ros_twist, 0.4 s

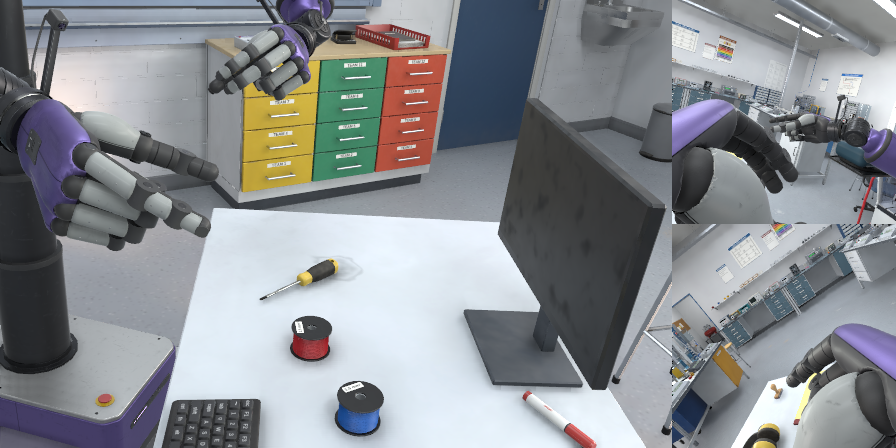R 749 -584 371, 89 31 -33, 34 -94 3, 106, tips 26 -8 218, 26 172 220, 11 76 130, -17 70 116, -37 68 105. L 559 -24 365, -53 -70 -47, -59 71 -39, 56, tips 26 -40 217, 41 -123 219, 11 -122 219, -17 -70 116, -37 -69 104. Camera 1075 -1304 722, -18 88 -44, 97 23 8

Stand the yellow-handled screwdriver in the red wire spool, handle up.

right_twist: {linear: {x: 0.003, y: 0.045, z: -0.019}, angular: {x: 0.00, y: 0.00, z: 0.00}}
right_gripper: {position: 0.102}
right_thumb: {thumb_x: -0.001, thumb_y: 0.013, thumb_z: 0.000}
right_index: {index_x: 0.000, index_y: -0.012, index_z: 0.000}
right_middle: {middle_x: 0.000, middle_y: 0.000, middle_z: 0.000}
right_ring: {ring_x: 0.000, ring_y: 0.000, ring_z: 0.000}
right_little: {little_x: 0.000, little_y: 0.000, little_z: 0.000}
left_twist: {linear: {x: 0.031, y: -0.007, z: -0.033}, angular: {x: 0.07, y: -0.04, z: 0.04}}
left_gripper: {position: 0.056}
left_thumb: {thumb_x: 0.000, thumb_y: 0.000, thumb_z: 0.000}
left_index: {index_x: 0.000, index_y: 0.000, index_z: 0.000}
left_middle: {middle_x: 0.000, middle_y: 0.000, middle_z: 0.000}
left_ring: {ring_x: 0.000, ring_y: 0.000, ring_z: 0.000}
left_little: {little_x: 0.000, little_y: 0.000, little_z: 0.000}
